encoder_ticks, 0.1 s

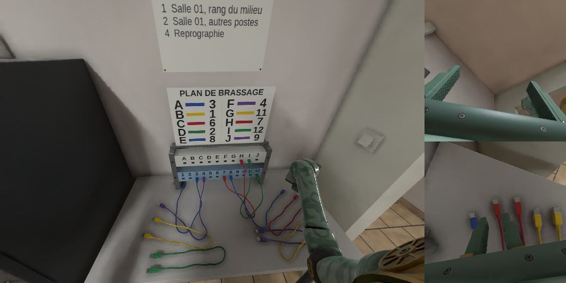R joints 13 19 36 95 30 -111 73, 365 -612 906, 12 -43 -89, -97 -26 -1, 24. L joints -20 14 24 133 -143 -80 -82, 219 349 1301, 0 -14 99, -90 -44 -6, 110. Torso joints 408. Base. Head -25 32. Camera 125 -38 1467, 77 -36 -53, -42 -91 0
2200,2261,2458,3124,2388,780,2875,24,1826,2203,2326,3563,424,1142,1118,110,408,0,0,2048,1763,2412

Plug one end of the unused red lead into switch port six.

2190,2272,2447,3084,2374,833,2870,24,1826,2203,2326,3563,423,1143,1118,110,408,0,0,2048,1764,2412
